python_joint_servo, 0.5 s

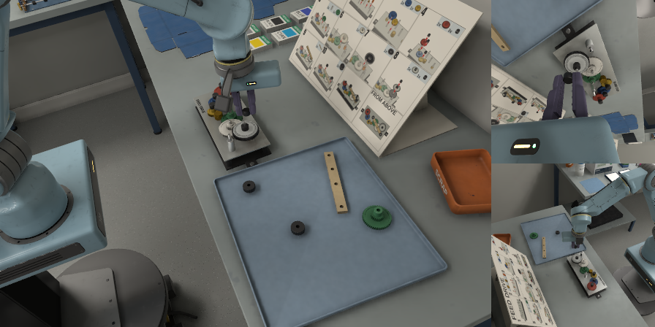R joints 29 26 22 98 -29 67 -92, 545 -118 131, 0 0 -100, -94 34 0, 14. Torso joints 404. Base. Camera 396 -674 589, 16 67 -73, 92 -36 -12
arm.servo_j([0.512, 0.458, 0.377, 1.712, -0.515, 1.178, -1.614])
arm.gripper.move(0.014)
torso.move(0.404)
base.move(0.000, 0.000, 0.000)

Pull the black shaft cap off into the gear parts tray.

arm.servo_j([0.618, 0.553, 0.371, 1.661, -0.539, 1.133, -1.699])
arm.gripper.move(0.007)
